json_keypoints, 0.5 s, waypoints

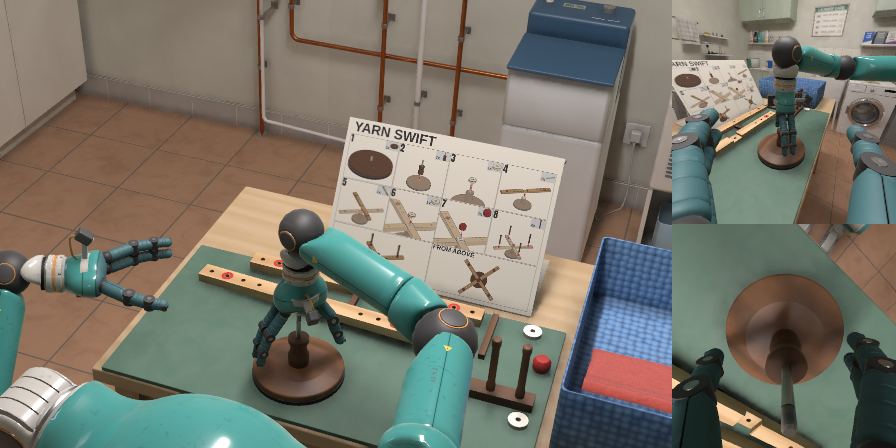R 522 66 72, -1 1 -100, -65 76 1, 126, tips 0 -73 147, 12 72 147, -12 72 147. L 429 267 231, 43 -90 -7, -90 -43 0, 126, tips 0 75 145, 12 -74 147, -12 -74 147. Base. Camera -694 -413 1225, 78 27 -57, 34 -94 2
{"right": {"points": [522.5, 65.3, 192.3, 569.3, 10.8, 71.6, 474.3, 121.8, 73.1], "thumb": [0.0, -73.0, 146.7], "index": [11.5, 72.2, 147.5], "middle": [-11.5, 71.8, 147.4]}, "left": {"points": [377.1, 374.8, 239.5, 362.7, 235.3, 231.3, 494.5, 298.1, 231.1], "thumb": [0.0, 75.2, 145.4], "index": [11.5, -74.1, 146.5], "middle": [-11.5, -74.1, 146.5]}, "base": [0.0, 0.0, 0.000]}

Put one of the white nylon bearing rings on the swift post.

{"right": {"points": [522.4, 65.4, 247.8, 560.2, 21.5, 127.2, 483.1, 111.5, 128.4], "thumb": [0.0, -57.8, 145.3], "index": [11.5, 55.6, 146.6], "middle": [-11.5, 54.4, 146.5]}, "left": {"points": [377.2, 374.8, 239.5, 362.7, 235.3, 231.2, 494.6, 298.2, 231.0]}, "base": [0.0, 0.1, 0.001]}
